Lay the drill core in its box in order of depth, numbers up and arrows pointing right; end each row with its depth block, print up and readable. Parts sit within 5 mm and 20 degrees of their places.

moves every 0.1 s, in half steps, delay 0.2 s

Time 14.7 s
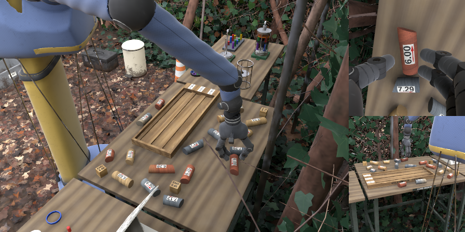C538 R557722468512599496405512530039t500469676i515530678m485530678e471559445

R496518500500480500500e492542493
R499524502e490554492
R497530501e491558495
R499528502e497548501
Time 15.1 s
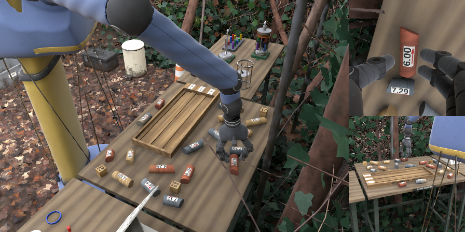C538 R557724468512599498402512515039t500469676i515530678m485530678e469564443

R497520501e499540502
R499508502e499528502
R497502503e499518502
R497498503
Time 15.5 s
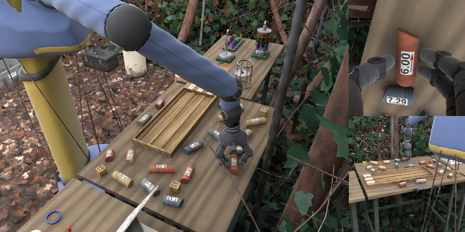C538 R557731468512599499402512514039t500469676i515530678m485530678e467573442

hold
hold
Rt500505500i500494500m500495500
Ri500491500
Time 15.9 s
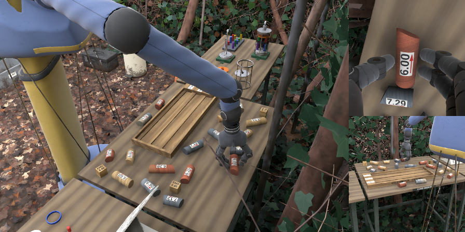C538 R557732468512599499402512515039t500469676i515530678m485530678e467574442

Rt500505500i500496500m500495500
Rt500501500i500501500m500499500
Rt500509497i500494498m500494498
Rt500519493i500485495m500486495
Rt500528488i500478492m500478492
hold
R497488501i500478493
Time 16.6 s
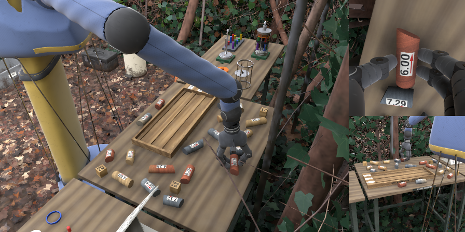C538 R557732468512599499402512515028t500474676i515525678m485525678e467574442

R497472501e492504493
R498448506e479502481
R496420516e480482480
R491410540e493466489
R485422580500502500500e507468505
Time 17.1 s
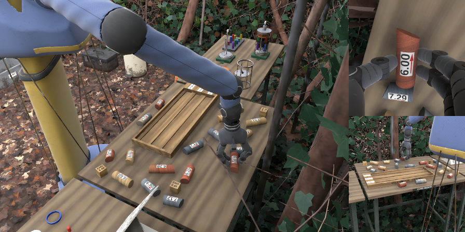C538 R556727468512599499402512514028t500474676i515525678m485525678e464573439

R479444612499506502500e523482519
R478466626499508502500e539494534
R474486631499510502500e543506540
R476488630500512500500e542510542
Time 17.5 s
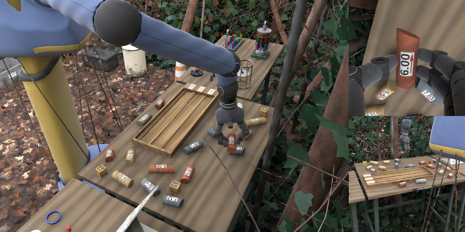C538 R554711483513599498402513517028t500474676i515524678m485525678e463566438

R475494629500512500500e546512547
R473496629502512501500e553514558
R475496628502514501500e553516563
R475496629500514500500e554520567
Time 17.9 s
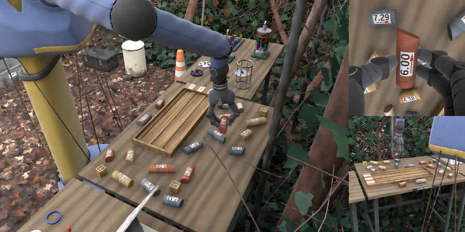C538 R548709511512599497404513525028t500474676i515524678m485525678e473567447

R473496629500512500500e552522571
R475494629502512501500e551520575
R475498629502512501500e552522584
R475502629500514500500e551524590
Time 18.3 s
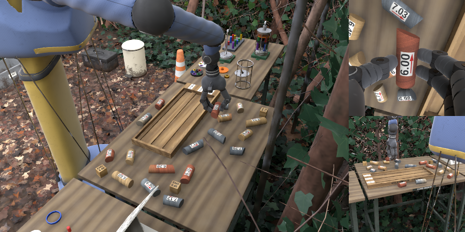C538 R543709539512599495407513534028t500474676i515524678m485525678e484570461

R474504625500512500500e548524593
R474512619500510500500e543526591
R479520606500510500500
R484528582500508500500
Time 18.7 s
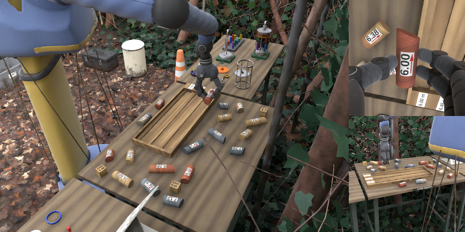C538 R538710566511599494411513543028t500474676i515524678m485525678e496574481

R488534555
R491530529
R496520511
R497510503
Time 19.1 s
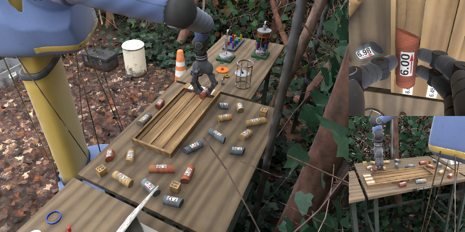C538 R534717585511599494413512548028t500474676i515524678m485525678e502581497

hold
hold
R501506503500502500500
R504518501
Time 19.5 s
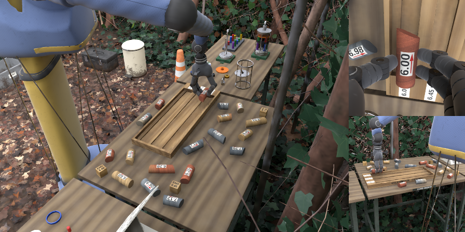C538 R534720586511599494413512548028t500474676i515524678m485525678e502584498

R503524503
R502522505
R503520510
R503516510
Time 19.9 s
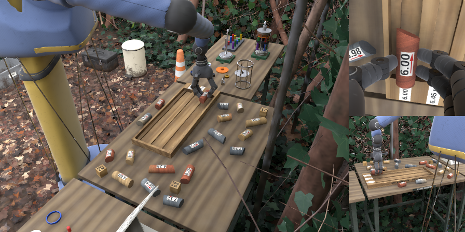C538 R535724586510599494414512549028t500474676i515524678m485525678e502586499

R502508507
R500502504
R499498504
hold
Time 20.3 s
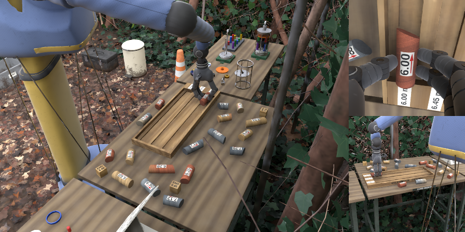C538 R536728588510599494414512549028t500474676i515524678m485525678e502589502

hold
R497498503t500513495i500489496m500490497
R496498505t500501500i500499500m500499500
Rt500499500i500501500m500501500
R497492503t500498500i500503500m500503500e502492501
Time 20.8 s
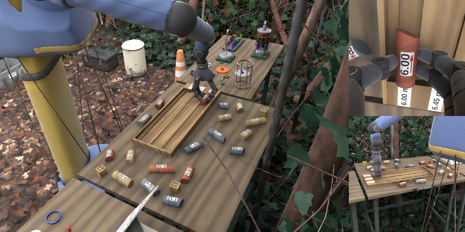C538 R536729588511599494414512549028t500474676i515525678m485525678e502590502

R497478503t500497500i500503500m500504500
R495462502m500503500
R489452500500498500500i500503500
R478450500500494500500t500499500m500501500
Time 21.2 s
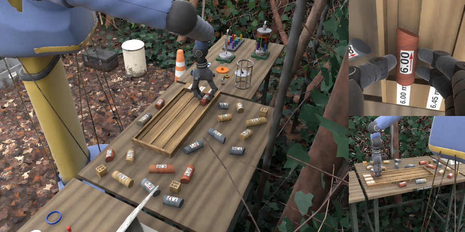C538 R535727588511599494414512549034t500471676i515527678m485528678e502588502

R464456499499480502500t500499500
R453464499501464503500t500499500
R447476499500442504500e494468470
R448482497499422508500
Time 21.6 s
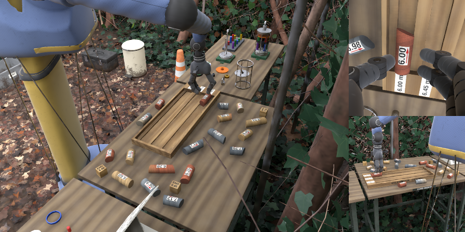C538 R531717588511599495410512543038t500470676i515530678m485529678e502582498

R447484499498408510500
R442488500498402510500
R442490500498398510500e501466496
R442494500496396509500e507464511
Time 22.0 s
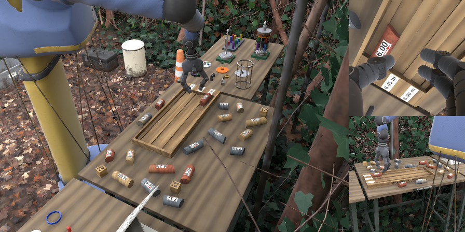C538 R519713587507600500401507488039t500469676i515530678m485530678e501575493

R442496500493396506500
R442498501492398505500
R442496501492396505500
R442498501490396503500e516472547
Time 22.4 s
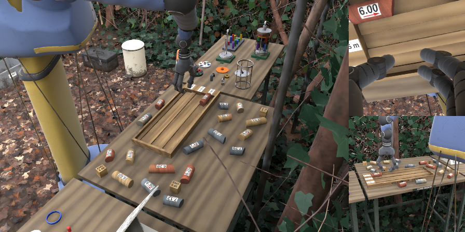C538 R507712587501600500438501422039t500469676i515530678m485530678e502567496

R442500500489398500500e511500534
R438502500489398500500e508516524
R439506498492398499500
R441508499491398495500e504530512
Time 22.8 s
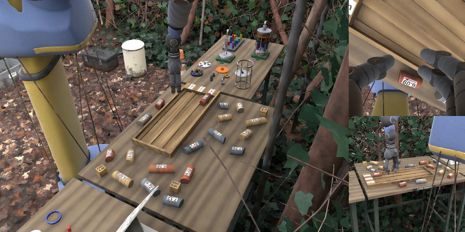C538 R495712586502600494512493401039t500469676i515530678m485530678e505563504

R442510500493408495500e499540504
R443516498493420495500e502530511
R449522500496440494500e498544499
R453528499499460497500e488562481
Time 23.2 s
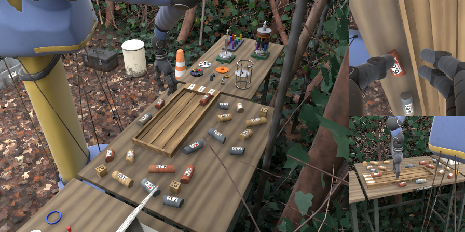C538 R482715585510599492576487436039t500469676i515530678m485530678e506569509

R468530501500480500500e489554479
R485526501500494500500e492536488
R496514500e494518493
hold
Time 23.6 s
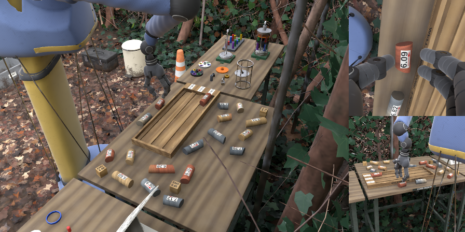C538 R473721585514599495592485465039t500469676i515530678m485530678e505579508

R497498503
hold
R498500499
R498506493
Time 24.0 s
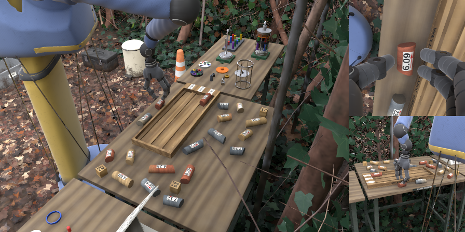C538 R472723585514599495592485465039t500469676i515530678m485530678e505581508

R498516489
R499524491
R498526499
R497524503498502499500
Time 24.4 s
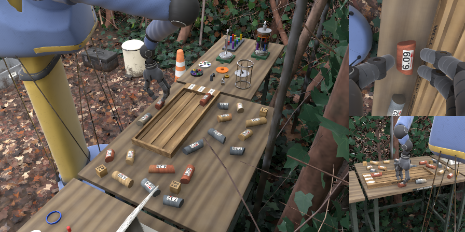C538 R472725583514599495592485465039t500469676i515530678m485530678e504583506

R494518504
R494508504501500498500
R495502502
R491500501502500505500
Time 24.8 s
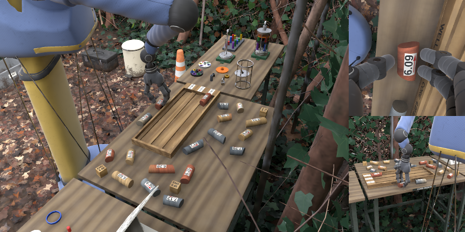C538 R472730583514599494592484464039t500469676i515530678m485530678e504587507

R490496505504500512500
R492496505505500510500
R495498502502500505500
R499502502
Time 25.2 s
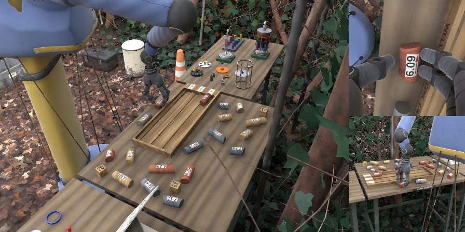C538 R471731584511599496593488464039t500469676i515531678m485530678e503588504

R502504501
R502504501
hold
hold
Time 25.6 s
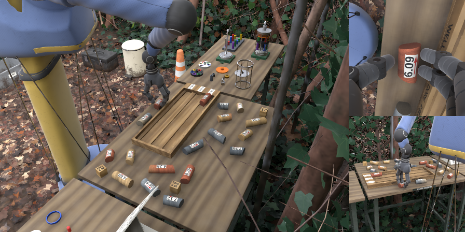C538 R471731584508600497593491464039t500469676i515531678m485530678e502588502

hold
Rt500504500i500495500m500495500
hold
Rt500504500i500495500m500495500
Rt500501500i500494500m500501500
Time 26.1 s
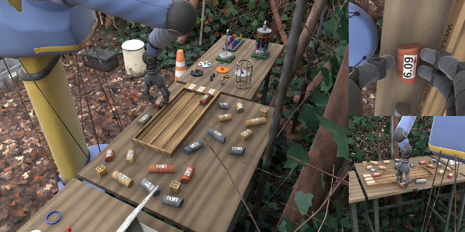C538 R471732584508600497593491464037t500470676i515530678m485529678e502588502

Rt500505499i500496499m500496499
Rt500516494i500489496m500488496
Rt500526489i500482492m500480493
Rt500527488i500480492m500480492
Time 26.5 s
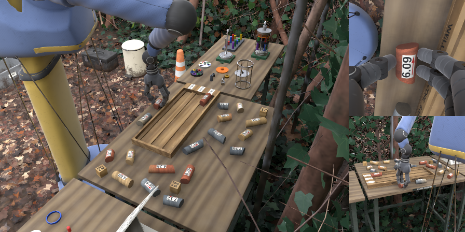C538 R471732584508600497593491464032t500472677i515526679m485527678e502588502

R497488501t500527489i500479493m500479493
R497472501i500479493
R499460504
R499452502t500526489
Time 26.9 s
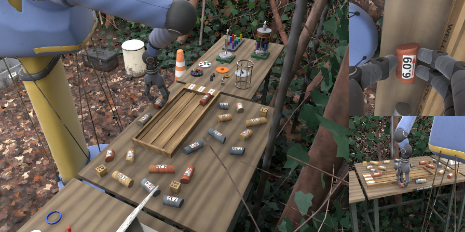C538 R471731583508600497593491464028t500474676i515525678m485525677e502588502

R502448501
R509450499500504500500
R519456496499514502500
R528462494499528502500e498464478
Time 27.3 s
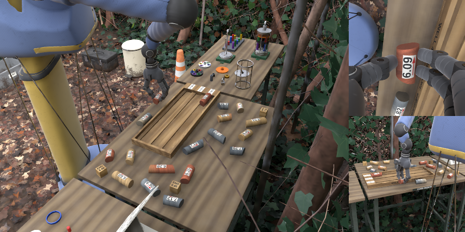C538 R471722583509600497593491464028t500475676i515525678m485525678e503581501

R537468493501546503500e494470472
R540474491503566503500e489480462
R543480488503582503500
R544484487505590504500
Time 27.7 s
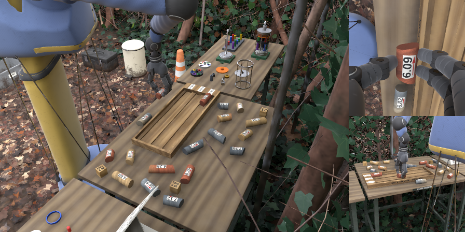C538 R477714582506600496583492445028t500475676i515525678m485525678e503573497

R545488489506596502500
R545490487506598502500e477510448
R545492487506598500500e476510450
R545494487507600498500e475514454
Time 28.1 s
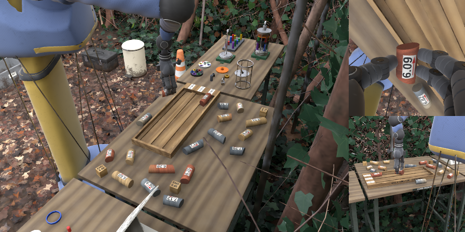C538 R487710579501600497531497405028t500475676i515525678m485525678e499573487

R544496487505600498500
R545498487506600496500
R545498489507596494500
R544500487505598493500e483520477
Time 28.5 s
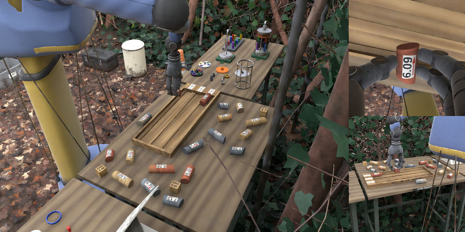C538 R497710576501600501456501410028t500475676i515525678m485525678e494576478

R543500488502598494500e490516486
R544502491502600494500e494518493
R544506491501596492500
R542510490498590493500
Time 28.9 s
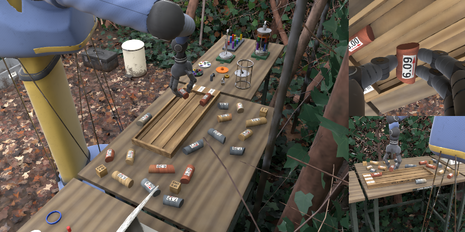C538 R507710573506600502407506463028t500475676i515525678m485525678e491580473

R542512490498578493500
R538516491500560496500
R533524491499540497500e504516512
R528532494499522497500
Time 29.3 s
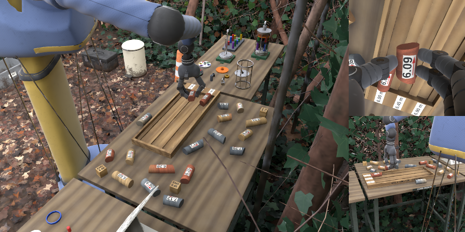C538 R518713570510599497405511529028t500475676i515525678m485525678e491585475

R516534497499508497500
R505528498
R502518501
R499506502
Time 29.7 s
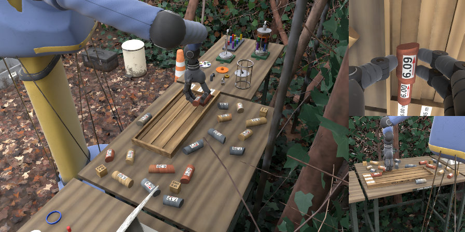C538 R524720568511599494413512548028t500475676i515525678m485525678e492589478

hold
hold
hold
R500508504500502500500
